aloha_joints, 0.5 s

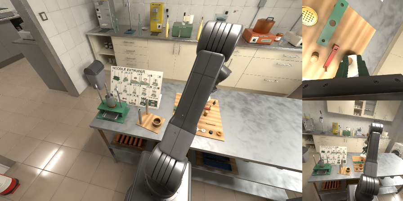R joints 18 47 72 25 50 -158, 646 -176 180, 32 24 -92, 74 54 40, 19. Torso joints 538. Base. Head 13 45. Camera -89 18 762, 69 16 -71, 23 -97 0
[0.313, 0.821, 1.252, 0.434, 0.870, -2.764, 0.18, 0.538, 0.000, 0.000, 0.000, 0.232, 0.785]

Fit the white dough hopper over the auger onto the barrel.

[0.439, 1.003, 1.093, 0.509, 0.829, -2.822, 0.18, 0.538, 0.000, 0.000, 0.000, 0.231, 0.785]
